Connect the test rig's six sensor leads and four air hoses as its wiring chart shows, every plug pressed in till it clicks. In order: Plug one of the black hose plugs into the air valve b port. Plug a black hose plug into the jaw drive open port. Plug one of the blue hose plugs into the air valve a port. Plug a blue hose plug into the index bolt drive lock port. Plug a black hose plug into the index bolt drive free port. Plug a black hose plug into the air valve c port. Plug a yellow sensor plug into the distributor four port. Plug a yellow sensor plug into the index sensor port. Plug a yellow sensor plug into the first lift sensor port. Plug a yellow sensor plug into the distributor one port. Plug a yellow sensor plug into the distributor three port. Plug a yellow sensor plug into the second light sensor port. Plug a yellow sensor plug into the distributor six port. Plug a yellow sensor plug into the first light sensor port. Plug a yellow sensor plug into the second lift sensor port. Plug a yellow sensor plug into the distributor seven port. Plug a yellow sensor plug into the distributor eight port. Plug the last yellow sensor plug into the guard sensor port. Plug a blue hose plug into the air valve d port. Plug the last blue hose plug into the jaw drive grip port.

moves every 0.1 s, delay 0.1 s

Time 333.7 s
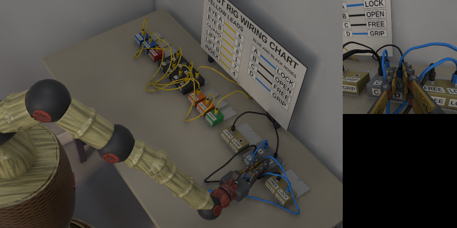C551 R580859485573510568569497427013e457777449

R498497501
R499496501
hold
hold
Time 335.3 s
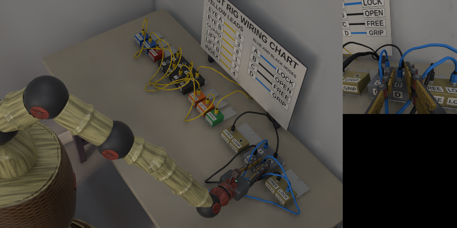C551 R578858483573513567568497426025e456773449

R469480472
R470475473499504501500
R478474481498510504500
R484475489497514507508
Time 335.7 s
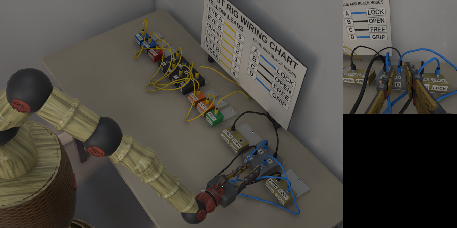C551 R567851473576515563564498423025e449762444

R487475493498518509500
R487474493499522512500
R488474493500524514500
R489475493503524515500
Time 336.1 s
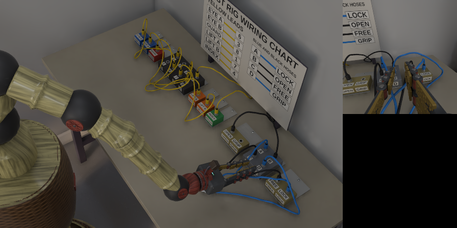C551 R561841469588528539540503408025e436743451

R489480494507524515500
R490483494510523515468
R490486494513522513500
R491487493516522512500
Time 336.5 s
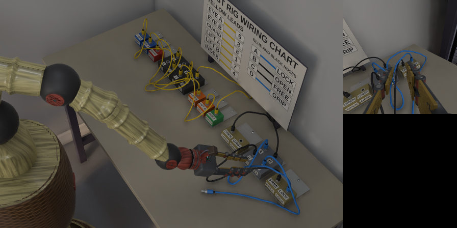C551 R557833466589544513505519402033e424727459

R488490491514520514500
R485489490510516517500
R481493489505509522500
R477498488500503526500
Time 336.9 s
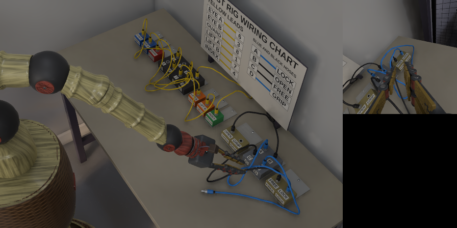C551 R551830463579561500474534409016e418719462

R476505486497500529500
R477511487498498530500
R477516488498497530500
R478519490499496529500
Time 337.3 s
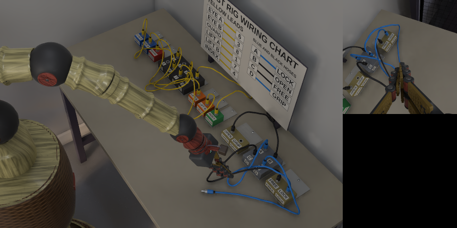C551 R542833458548588499464519409000e422711461

R479524491499496529500
R481530491500495528533
R487538494502496526500
R495544498503498524500
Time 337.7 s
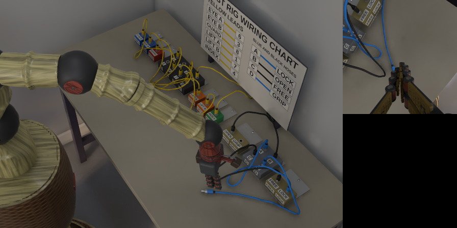C551 R534845454509600501466504406000e438715459

R501540507503499517500
R503530518501500508500
R502514523500500502500
R501503521
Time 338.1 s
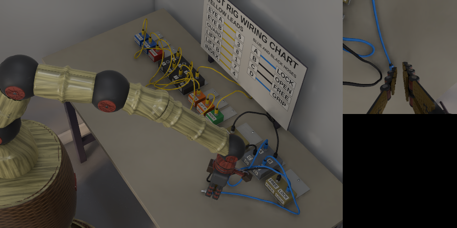C551 R535861459488599504466500406019e455731458

R500498513
R501498506
R501499501
Re514489501
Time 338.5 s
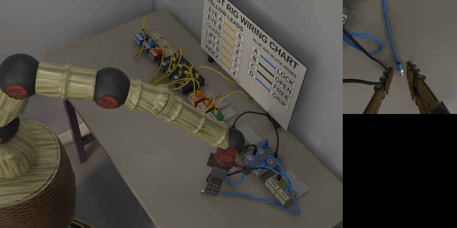C551 R535861464488599504466500406033e456733461

hold
Re512490499
hold
Re511492500
Re511492500
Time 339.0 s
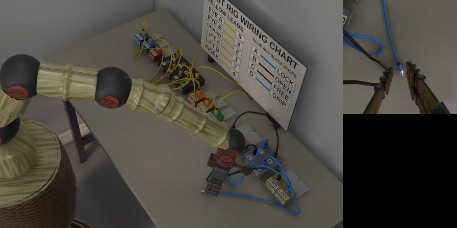C551 R536861464489599504466500406033e457732461

R498499499
Re511492499
Re511492500
hold
hold
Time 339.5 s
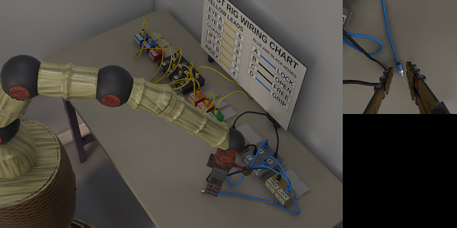C551 R535861463488599504466500406033e458730461

R499503501500499500500
R499508501500498500500
R499512501500497501500
R500513501
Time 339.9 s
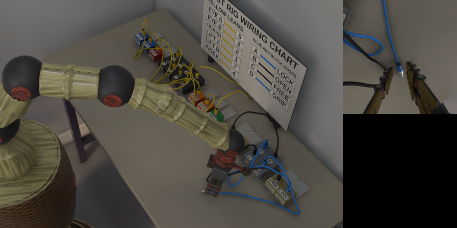C551 R535863464488599504467500405033e459731461

R499512501500499500500
R498509500
R499505500
R499504500
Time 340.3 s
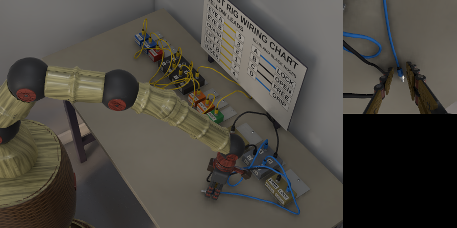C551 R536869464487599504470500405033e461735462

hold
hold
hold
R499500499501500500467
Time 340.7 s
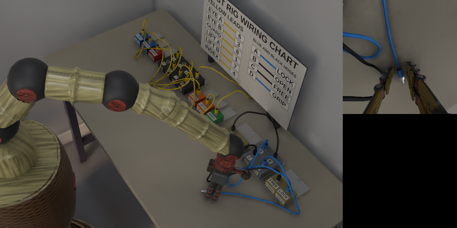C551 R535870464488599504469500405033e461736462

hold
hold
hold
hold
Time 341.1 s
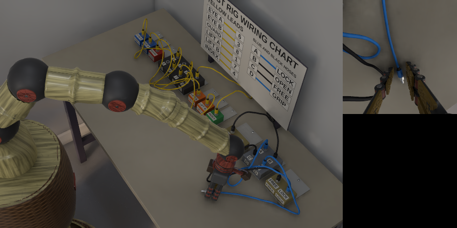C551 R535870464487599504469500405029e461736461

R499500501
hold
hold
hold
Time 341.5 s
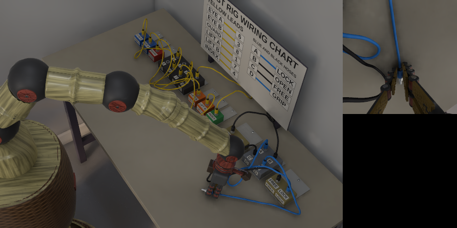C551 R536870464487599504469500405013e461736461

hold
R499497500
R499493500
R499487500
R499483500
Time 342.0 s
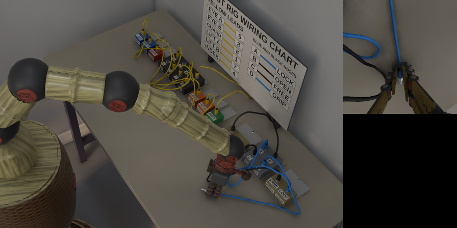C551 R536870464487599504469500405013e461735461

R498483500
R498485500
R499489500
hold
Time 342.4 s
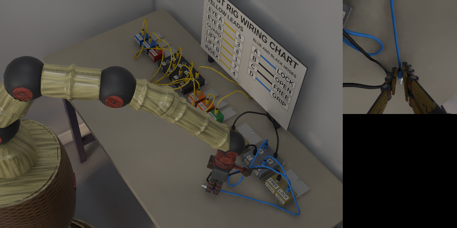C551 R535864464488599504469501405013e459731461

hold
hold
hold
hold
